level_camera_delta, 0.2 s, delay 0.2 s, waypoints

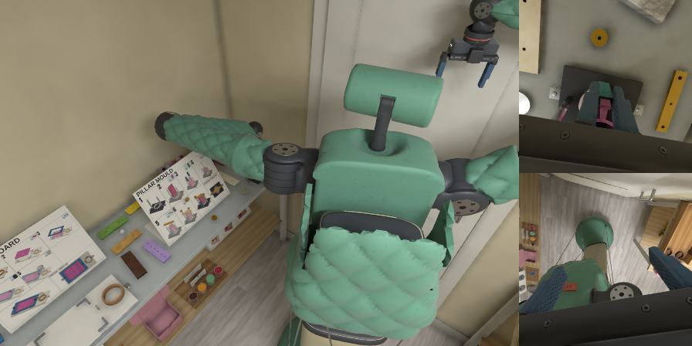R 569 507 899, 0 100 0, 98 0 -21, 110. L -102 1200 1389, -15 98 12, 62 0 79, 18. Base. Camera 1289, -3 69 72, 100 4 0

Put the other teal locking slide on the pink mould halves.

R500500500500500500500 L500515501500499500482 B500500500
